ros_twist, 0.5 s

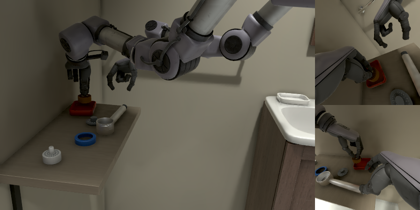R 594 -20 86, -27 56 -79, 90 43 0, 48, tips 15 15 124, 23 78 125, 5 78 125, -11 40 66, -27 38 60. L 642 101 85, 5 -4 -100, -74 67 -6, 2, tips 14 -39 124, 21 -56 126, 5 -55 125, -12 -43 56, -28 -40 51. Base. Camera -140 733 415, 56 -75 -35, -79 -61 4

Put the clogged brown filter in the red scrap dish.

right_twist: {linear: {x: 0.000, y: 0.000, z: 0.000}, angular: {x: 0.00, y: 0.00, z: 0.00}}
right_gripper: {position: 0.048}
right_thumb: {thumb_x: 0.000, thumb_y: 0.000, thumb_z: 0.000}
right_index: {index_x: 0.000, index_y: 0.000, index_z: 0.000}
right_middle: {middle_x: 0.000, middle_y: 0.000, middle_z: 0.000}
right_ring: {ring_x: 0.000, ring_y: 0.000, ring_z: 0.000}
right_little: {little_x: 0.000, little_y: 0.000, little_z: 0.000}
left_twist: {linear: {x: 0.040, y: -0.022, z: -0.076}, angular: {x: -0.02, y: -0.02, z: 0.04}}
left_gripper: {position: 0.000}
left_thumb: {thumb_x: -0.001, thumb_y: 0.007, thumb_z: 0.005}
left_index: {index_x: 0.001, index_y: -0.004, index_z: 0.003}
left_middle: {middle_x: 0.000, middle_y: -0.002, middle_z: 0.002}
left_ring: {ring_x: 0.000, ring_y: 0.000, ring_z: 0.000}
left_little: {little_x: 0.000, little_y: 0.000, little_z: 0.000}
cmd_vel: {linear: {x: 0.000, y: 0.000}, angular: {z: 0.000}}
